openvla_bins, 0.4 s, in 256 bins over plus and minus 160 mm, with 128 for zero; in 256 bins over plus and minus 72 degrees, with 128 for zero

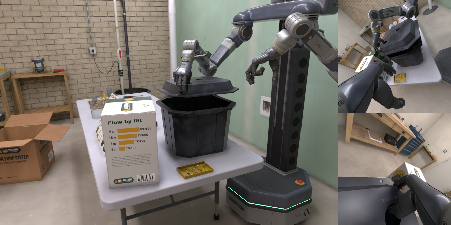R 76 -108 1216, -2 96 28, -41 25 -88, 40, tips 17 22 124, 25 77 124, 7 76 124, -10 43 56, -22 42 51. L 371 -121 987, 4 96 29, 74 16 -65, 74, tips 15 -3 124, 23 -91 125, 7 -92 125, -10 -40 66, -22 -39 60. Base. Camera 1107, -4 -96 -28

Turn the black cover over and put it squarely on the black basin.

128 128 129 128 128 128 65 127 128 128 128 128 128 128 128 128 128 128 128 128 128 128 128 127 129 128 128 128 197 128 128 128 128 128 128 128 128 128 128 128 128 128 128 128 127 126 128
